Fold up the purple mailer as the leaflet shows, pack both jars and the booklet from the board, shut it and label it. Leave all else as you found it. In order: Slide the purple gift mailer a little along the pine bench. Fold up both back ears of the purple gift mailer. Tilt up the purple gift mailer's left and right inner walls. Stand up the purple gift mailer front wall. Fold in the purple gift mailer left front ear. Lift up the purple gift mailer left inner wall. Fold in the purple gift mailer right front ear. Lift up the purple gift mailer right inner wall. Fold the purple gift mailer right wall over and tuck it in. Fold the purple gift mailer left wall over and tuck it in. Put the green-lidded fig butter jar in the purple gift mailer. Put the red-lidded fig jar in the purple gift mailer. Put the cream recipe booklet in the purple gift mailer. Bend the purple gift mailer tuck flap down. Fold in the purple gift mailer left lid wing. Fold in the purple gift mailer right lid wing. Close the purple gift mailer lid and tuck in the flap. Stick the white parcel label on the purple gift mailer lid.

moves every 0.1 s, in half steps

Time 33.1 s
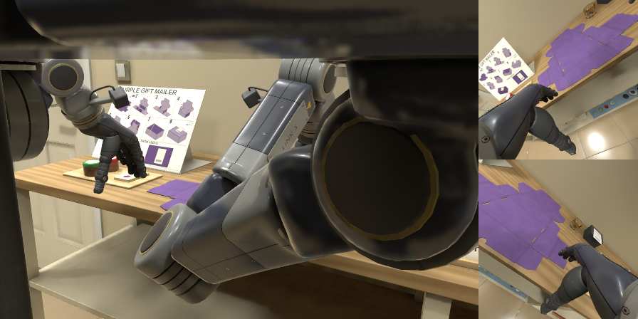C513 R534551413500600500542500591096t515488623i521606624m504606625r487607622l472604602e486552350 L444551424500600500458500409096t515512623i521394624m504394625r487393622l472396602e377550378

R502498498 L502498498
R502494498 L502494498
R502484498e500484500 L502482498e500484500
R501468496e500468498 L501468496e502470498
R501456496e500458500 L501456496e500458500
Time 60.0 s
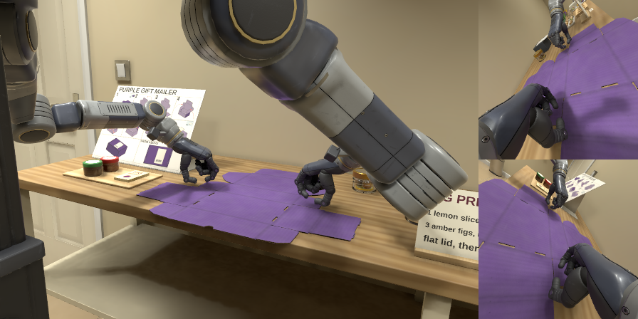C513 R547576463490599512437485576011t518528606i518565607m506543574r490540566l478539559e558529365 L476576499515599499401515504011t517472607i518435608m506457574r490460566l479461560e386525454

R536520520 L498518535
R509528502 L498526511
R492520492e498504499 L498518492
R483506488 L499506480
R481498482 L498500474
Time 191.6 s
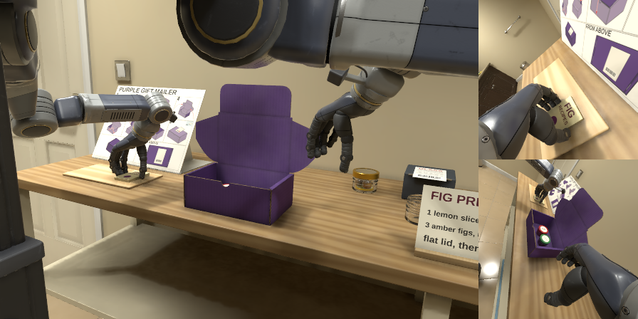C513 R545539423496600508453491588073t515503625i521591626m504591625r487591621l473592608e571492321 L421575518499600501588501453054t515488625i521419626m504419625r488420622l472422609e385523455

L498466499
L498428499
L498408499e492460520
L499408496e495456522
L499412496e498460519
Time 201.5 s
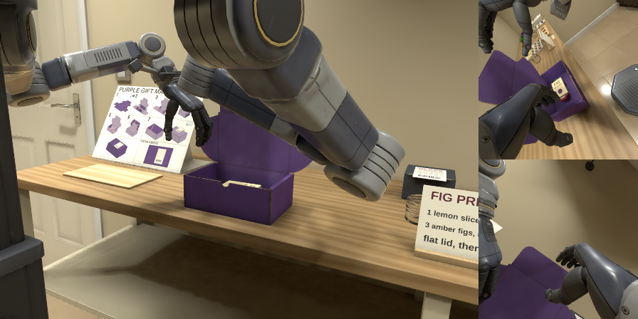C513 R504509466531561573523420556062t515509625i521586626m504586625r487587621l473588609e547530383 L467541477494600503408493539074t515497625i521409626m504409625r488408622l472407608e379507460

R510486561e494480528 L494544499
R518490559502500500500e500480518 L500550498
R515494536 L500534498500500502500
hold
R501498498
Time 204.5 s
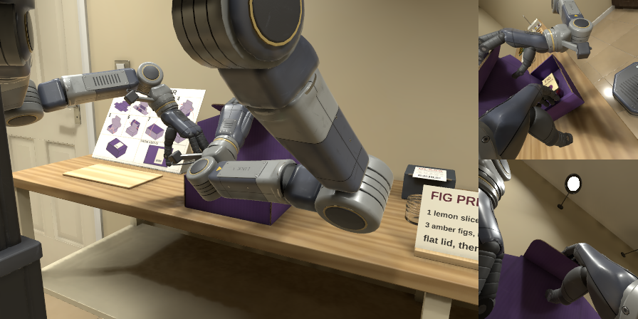C513 R504529475539511592503401510062t515509625i521585625m504586625r487586621l472593608e543540375 L467556476500600502409499542073t515497625i521408626m504411624r488408621l472407608e378517455

R496548493499500502500l501492503 Lm500491505
R500548498493500506500l501492502e493506496 Li500501500
R502544501487500507500i500499500
R503532503i500497500l500500499
Rm500496499l500504499
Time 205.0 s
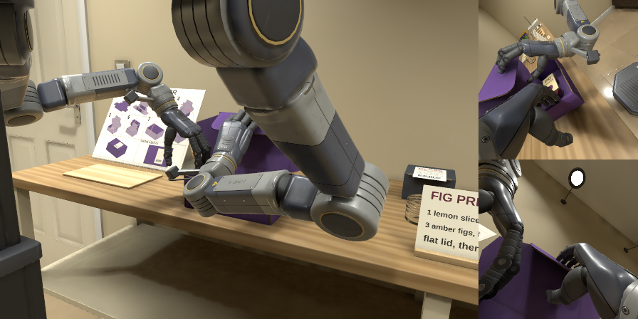C513 R504538473538516591506401515066t515508625i521588625m504589626r487587621l473585610e541542373 L467556477500600502409499542073t515497625i521408625m505411624r488408621l472407608e378517455

Ri500496500m500495499 Lm499491505
Ri500496500r500498500
Ri500495501m500494500 Lm499490504
R505498503496500501500m500494500
R505470497491500504500i500495500m500493500
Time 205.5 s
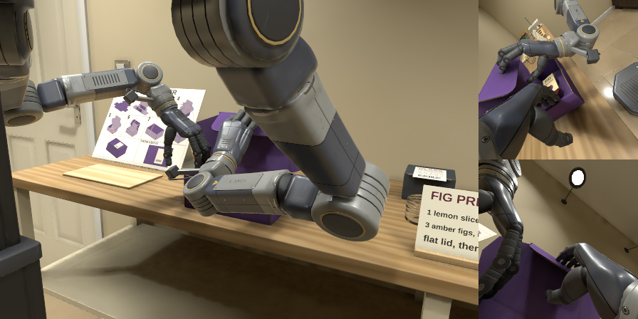C513 R504537473538518591506402517063t515508625i521586626m504586625r487586621l473588609e541542372 L466556477500600502409499542073t515497625i521408625m504410625r488408621l472407608e378517455

R508440490485502508500 Lm499489504
R508426484485502508500 Lm498489503
R503428479483500506500i500501500r500501500 Lm498489503
R492444467477496507500i500502500m500502500e514494489 Lm498488503
R479462456474490510500i500503500m500504500e510498489 L498530500
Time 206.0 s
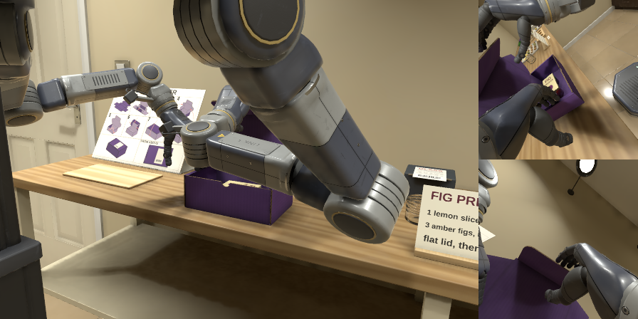C513 R502521466535537586513407535060t515508625i521584625m504583625r487586621l473588609e545541369 L466556477500600502409499542074t515497625i521408625m504410625r488408621l472407608e378517455

R469474448472488511500e500504490 L496498501e506476515
R464482443470488511500e489508498 L492462502e503458522
R462488445468488512500 L487426505m499496500e499450521
R461496448467488510500t500499500i500501500m500502500r500501500l500501500 L478402509m501506498e494446518
R459510456469486507500 L475402518m501508498e498446517
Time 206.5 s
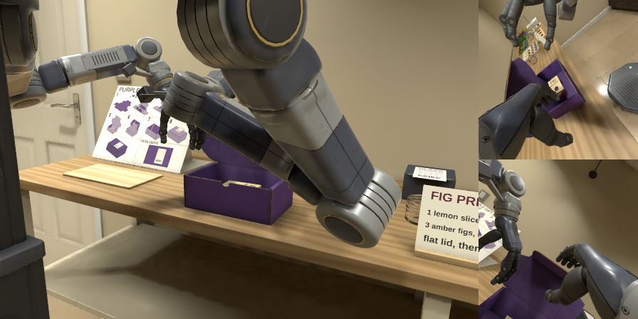C513 R492519451520564574516423562064t515508625i521586625m504586625r487587621l473589609e543543369 L462540479494600503410493542077t515498625i521408626m503404627r488408621l472407608e377508459

R458526471468484505500t500497500i500502500m500502500r500502500l500502500 L482412529m501506498e509446521
R462540486468484503500i500502500 L499426549e526448525
R466550494470482503500t500497500i500503500m500502500r500503500l500502499 L516440566500498500500e546454528
R466554496470482503500m500502500l499503499 L522456567495494495500m500501500e547466524
R466552494468482503500t500497500i500503500m500503500r500503500l499504499 L521472557490490492500e541480517
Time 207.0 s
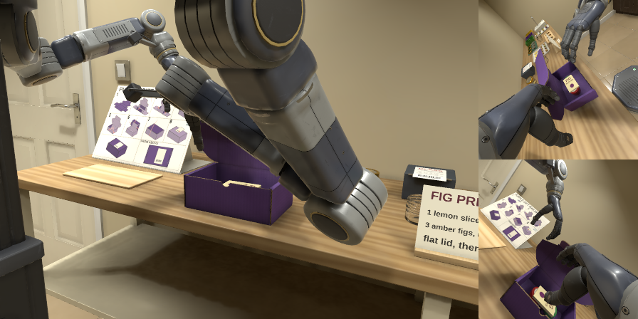C513 R481532448507584554506446584070t515504625i521589625m504589625r487590622l473590609e539543373 L464523495496600499408497540074t515498625i521408626m504408625r488408621l472407608e384495465

R461552493468482503500 L521488544487484487500
R462552497470484503500i500502500m500502500r500502500l500503499 L519502537484480483500
R471556507476486504500 L520508534481478482500
R484558518482488502500 L522510534479478480500
R499562531490494502500 L522510532479478480500
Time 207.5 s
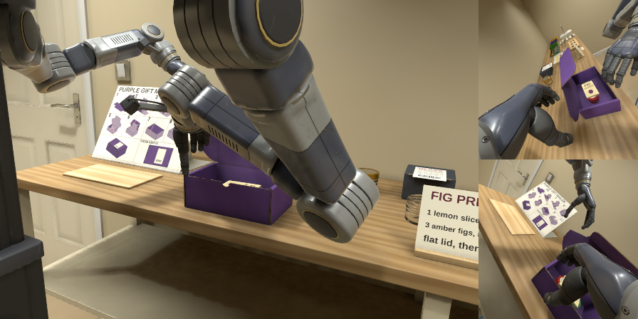C513 R473548450499594533495467594074t515502625i521592625m504591625r487592622l473593608e537544375 L470523505514597482404518520074t515498625i521408626m504409625r488408621l472407608e391499467

R507560539e505504485 L521510530481478482500
R506538525500500500500e506500490 L524512525481480482500
R503512505 L527520518484482483500
L537542500489488490500
L545558481e517530494
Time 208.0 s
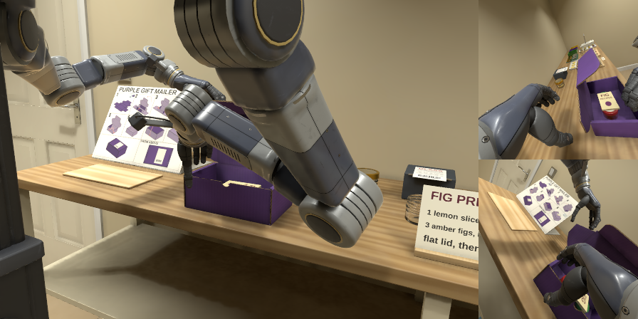C513 R474555454499595532495468594074t515502625i521592625m504591625r487592622l473593608e538544372 L479531509530591472405532502074t515498625i521408626m504409625r488408621l472407608e396506466

R501498498 L530540481e509518496
hold
hold
hold
hold
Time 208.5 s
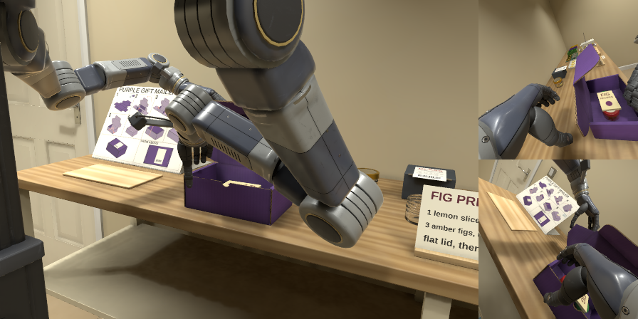C513 R474555455499595533495467594074t515502625i521592625m504591625r487592622l473593608e538544373 L482534508530591472405532502074t515498625i521408626m504409625r488408621l472407608e397508465

hold
hold
L499498496
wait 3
R502514500 L506506492
R502528500 L512514489
R501530498 L513516487
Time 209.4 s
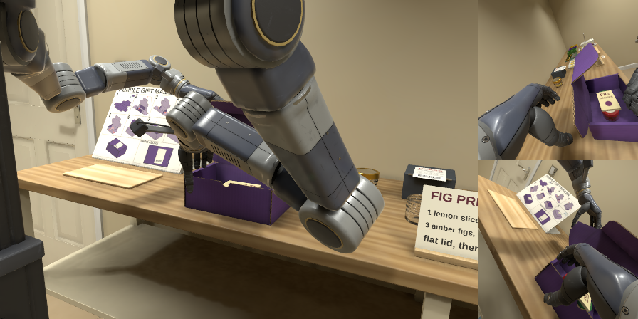C513 R474559455499595532495468594074t515502625i521592625m504591625r487592622l473593608e537545371 L483536507530591472405532502074t515498625i521408626m504409625r488408621l472407608e397509465

R501524494 L514514489
R503522493 L514514489
R503524493 L514514489
R504530493 L508508492
R505536495i500494501 L503504497500498500500
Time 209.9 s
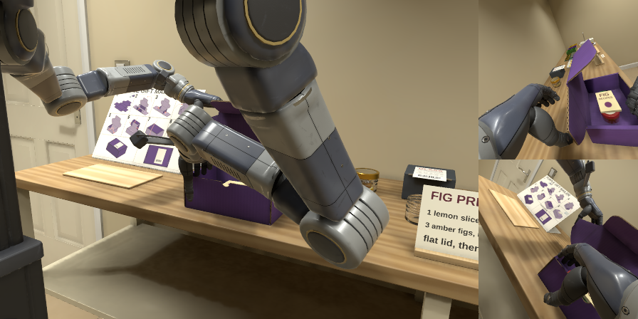C513 R475562453498593536495464593078t515502625i521600624m504591625r487592622l473593608e537548365 L486539504530591472405532502074t515498625i521408626m504409625r488408621l472407608e398512464

R505542497i500491501 L500502502
R506546499i500487502
R506544501i500482503
R504540501i500478504
Ri499475505
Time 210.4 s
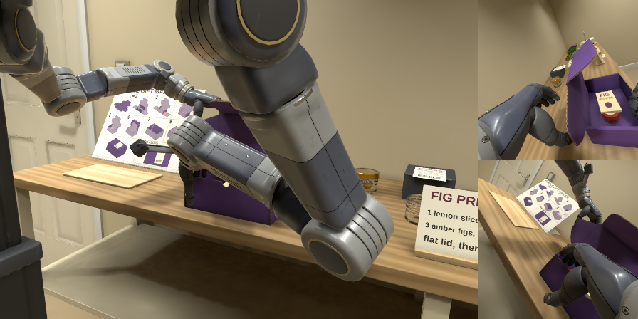C513 R475564452497592540495460592082t515502625i521606622m504591625r487592622l473593608e537549360 L486540504530591473405532501074t515498625i521408626m504409625r488408621l472407608e398512464

Ri499472505
Ri500469504
Ri500467503
Ri500465503 L499502504
Ri500463502 L499502506
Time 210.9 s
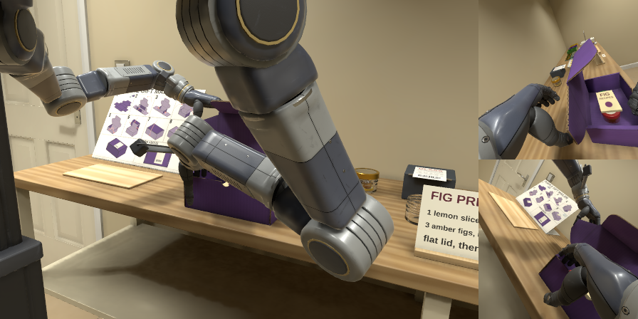C513 R475564453497591540495460591080t515502625i521603623m504591625r487592622l473593608e537549360 L486540505530591473405532501074t515498625i521408626m504409625r488408621l472407608e398512464

R504540499481500496500i499461502
R504540499i499460501e507492521
hold
Ri500460500 L499500502
L498500500
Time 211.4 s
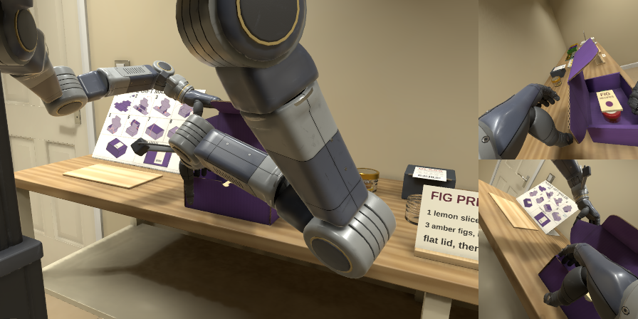C513 R475564453496591540495460591079t515502625i521602624m504591625r487592622l473593608e538548361 L486540505530591473405532501074t515498625i521408626m504409625r488408621l472407608e399512464

L493500487500496500500
Ri499460499 L488502474502492501500
Ri499459499 L483502471505484503500
L485498473509476502500e436520474
L488496474515474501500
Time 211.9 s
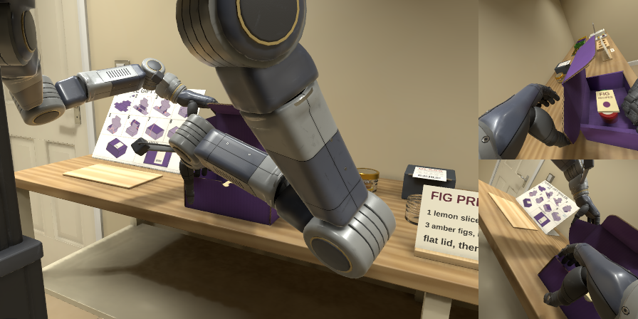C513 R475563453496591540495459591079t515502625i521601624m504591625r487592622l473593608e538548361 L483540499532593482405531489074t514497625i521408626m504409625r488408621l472407608e387517459

L490494474518474498500
L493492471520474497500t502501500
L497492470518478498500
L500494482512488497500t503501499
L501496494504496499500
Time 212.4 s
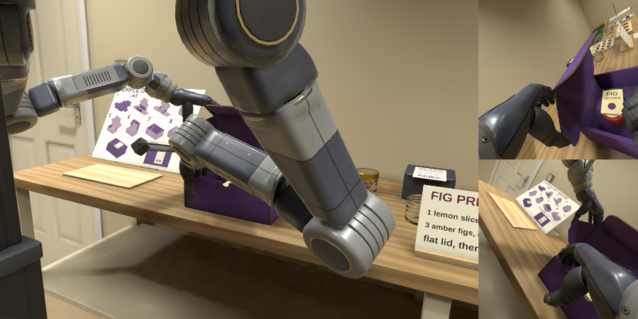C513 R475563453496591540495459591079t515502625i522601624m504591625r487592622l473593608e538548361 L481538494536593502409536477074t514497624i521408626m504409625r488408621l472407608e375521452

hold
hold
L505496485501502498500t503502500
L507492470
L513490468503488503500t504501501e488486503
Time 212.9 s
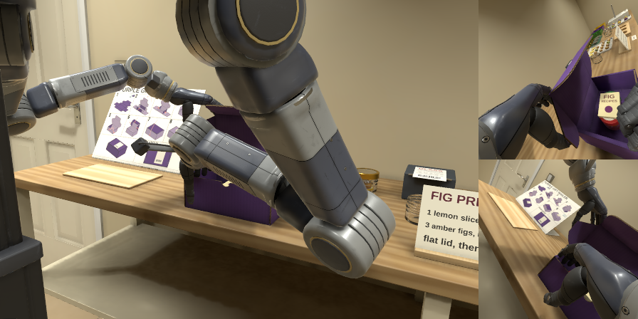C513 R475563453496591540495459591079t515502625i522601624m504591625r487592622l473593608e538548361 L482537491537593503409537479076t514499624i521408626m504409625r488408621l472407608e375522451

L519488475504474509500t504500501
L530484479501472512500t504499501
L538482479497478513500t504498501
L543482482496490511500t502497501r500502500l500502501
L544482486498500509500t500493501i500503500m500502500r500506500l500505501
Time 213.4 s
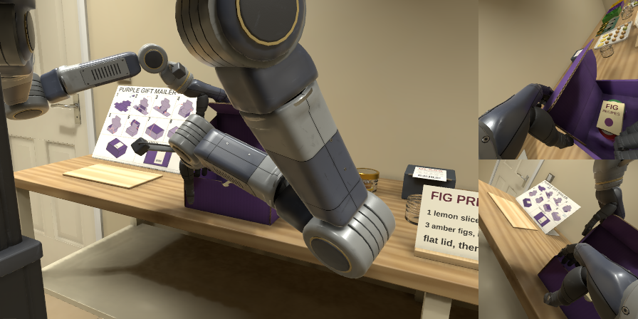C513 R475563453496591540495459591079t515502625i522601624m504591625r487592622l473593608e538549361 L491533485525596509411527462078t515501625i521408625m504409625r488409621l472408608e380514458

L529488493t500487501i500506501m500503500r500505500
L517496492499502502500t502480501i500509501m500505500
Lt504484500i500507500m500503500
Lt504493500i500504500m500501500
Lt503501500i501501500m500498500
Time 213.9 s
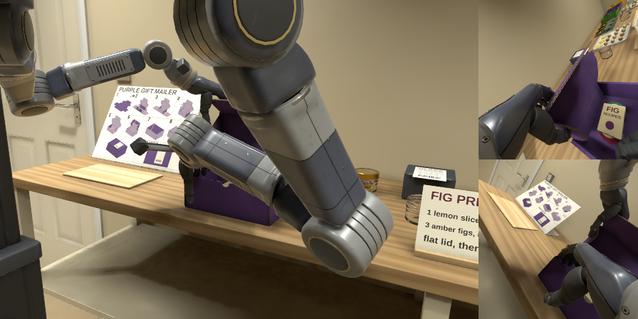C513 R475563454497591541495459591079t515502625i521600624m504591625r487592622l473593608e537549361 L492532485525597507411526463063t514491625i520412626m504413625r488413621l473412609e383512460

Lt502504500i501499500
Lt502504500i501499500m500498500
L501500498t502501500e499488504
L480496511t501497500i500501500m500501500e481486498
L457490527t500497500i499500500m500501500r500499500l500499500
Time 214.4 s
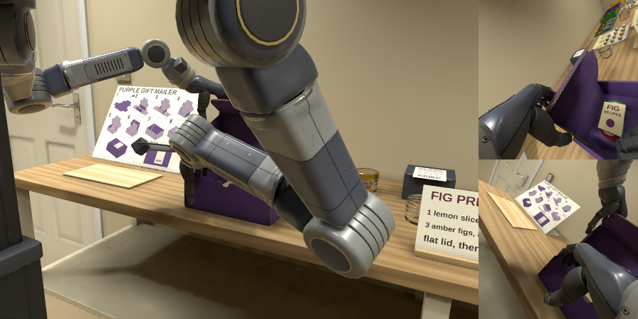C513 R475563453496591541495459591079t515502625i522600624m504591625r487592622l473593608e538549361 L489531486524597508411525463069t514495624i520411626m504411625r488413621l473412609e381511460

L439480537t500499500i499498500m500498500r500497500l500498500
R501530496 L428470535t500502500i500496500m500496500r500496500l500497500
R501492496 L425454522t500506500i500494500m500493500r500492500l500494498e450480481
R509454486 L426448499t501506500i501496500m500495500l500494497e447478477
R532440460 L430468465t501505500e444496464
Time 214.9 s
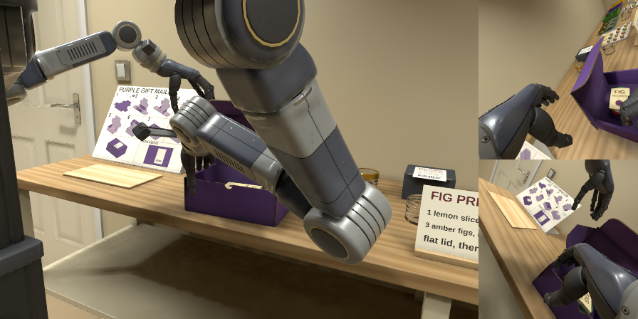C513 R476558453498594535495465593064t515502625i521570625m504591625r487592622l473593608e539547366 L472522492524597508411525463079t514499625i520405626m504405625r488405622l473407608e368508454

R556434440i499501500 L434492437e441514448
R565438435i500523503 L436510420l499497499e442528436
R566448441496496499500i500527502 L439522414e445536424
R569462453488484494500i500519500 L444526417e453536421
R569470461484474492500 L459528419e464534424
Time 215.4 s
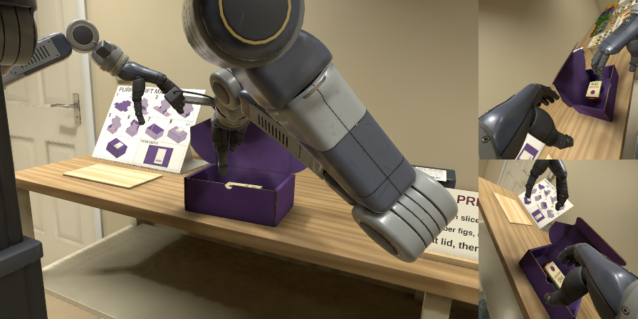C513 R495543437498596528486472595074t515502625i521590625m504591625r487592622l473593608e551539355 L453525470524597509411525463082t514502624i521405626m504405625r488404622l472404606e352515435

R570476467482468492500 L490532424e484530450
R571480469480468492500 L527534430e505524486
R571482469480468492500 L559534435500500502500
R569482469480468494500 L578536439
R569484469480468494500 L584536439
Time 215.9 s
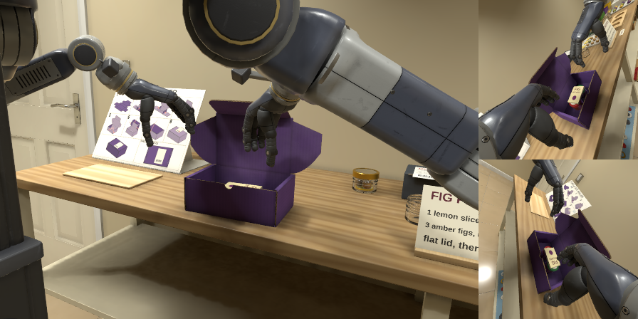C513 R512538429499599511460489591074t515502625i521591625m504591625r487592622l473593608e567520342 L463534454523597509411525463082t514502624i521405626m504405625r488404622l472404606e356523434

R567484470480468492500 L582536440500500502500
R565482472482468492500 L583534444
R562480485484470493500 L587534451502496500500
R560476511487478497500 L591532460503488495500
R556472538491488498500 L596532469504484493500e615542510
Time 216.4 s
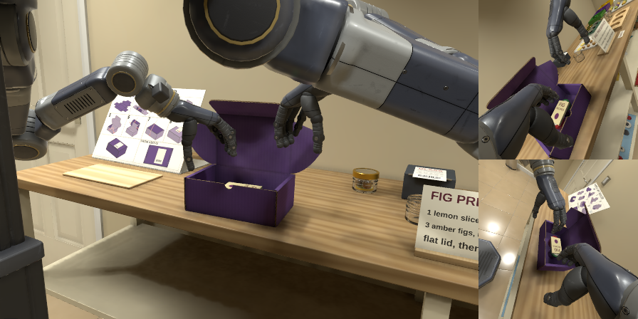C513 R533531426504600496436506576074t515502625i521591625m504591625r487592622l473593608e572510342 L490544439523597511413526458082t515502624i521405626m504405625r488404622l472404606e384534446

R554468563 L597530477506480490500e613534500
R551466578500498498500 L593532484506480490500t500499500r500503500l500503501e600528489
R551466585 L576542492504486493500t501495501i500502500m500502500e566522484
R548468583500500502500 L554546502505494495500t500497500i500503500m500504500r500503500e534516486
R542476574504500509500 L526528504t500495500m500502500
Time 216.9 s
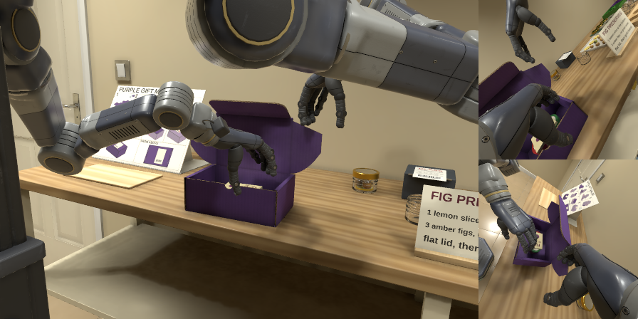C513 R547523448502600495434506575074t515502625i521591625m504591625r487592622l473593608e573499361 L511555437527595518420532449076t515498625i521407626m504407625r488407622l472407607e407541444

R534486566506500517500 Lt500502499i501500500m500501500
R527498555508500525500e486508544 Lt500498500i500502500m500502500
R522506548510498533500e484516537 Lt500501500i500501500m500501500
R519510547513498536500
R517512547512498534500
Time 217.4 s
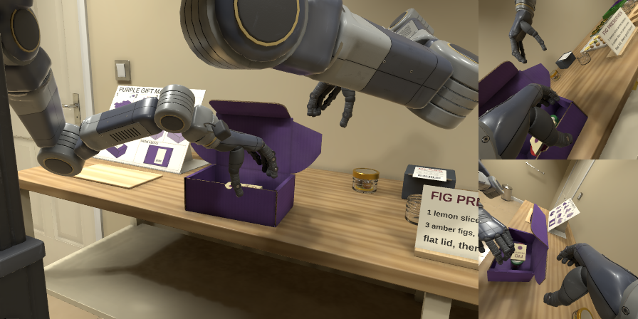C513 R554523463474596503435480573074t515502625i521591625m504591625r487592622l473593608e569501373 L511555437527595518420533449074t515498625i521409626m504408625r488408622l472407607e407541444

R513516546510498535500
R502526543509498531500
R475548535504500518500
R458558524
R472536511
